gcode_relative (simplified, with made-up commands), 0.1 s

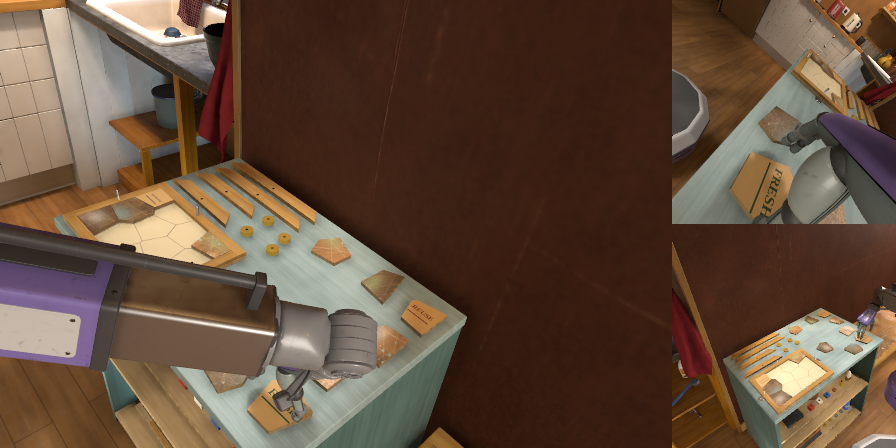R 559 -121 48, 0 0 -100, -23 97 0, 84, tips 15 -2 122, 24 97 121, 6 97 123, -9 32 78, -18 32 70. Base. Camera 339 -550 719, 46 67 -58, 86 -50 10

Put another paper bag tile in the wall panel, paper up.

G91 G1 X-0.3 Y0.1 Z-8.8
